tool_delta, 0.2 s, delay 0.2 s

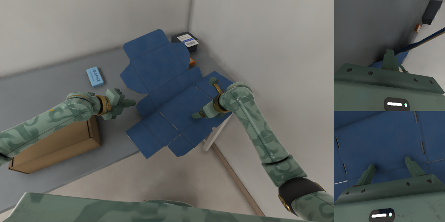R 155 527 362, -30 88 38, 78 0 62, 84. L -145 490 375, 59 60 54, 47 -80 38, 0. Base. Camera 545, 0 83 56, 100 0 0

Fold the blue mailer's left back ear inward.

R492503508499497501500 L437511517510512498501 B500500500
